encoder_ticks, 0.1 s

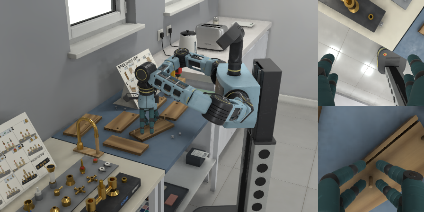R joints 96 53 -110 107 -91 74 52, 456 -219 863, 0 0 -100, -100 -2 0, 14, tips 19 -15 131, 19 15 131, -19 15 131, -19 -16 131. L joints 129 56 -105 86 -70 109 -60, 473 330 1145, 0 0 -100, 0 -100 0, 112, tips 19 66 131, 19 -66 131, -19 -66 131, -19 66 131. Torso joints 668. Base. Camera 470 1685 1869, -3 -90 -43, -100 4 0
3146,2648,792,3264,1017,2894,2645,14,19,-15,131,19,15,131,-19,15,131,-19,-16,131,3513,2690,853,3027,1251,3288,1367,112,19,66,131,19,-66,131,-19,-66,131,-19,66,131,668,0,0,2048

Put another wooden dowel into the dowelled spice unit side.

3148,2648,793,3265,1018,2896,2646,15,19,-16,131,19,16,131,-19,16,131,-19,-17,131,3513,2691,853,3027,1251,3287,1367,112,19,66,131,19,-66,131,-19,-66,131,-19,66,131,668,0,0,2048
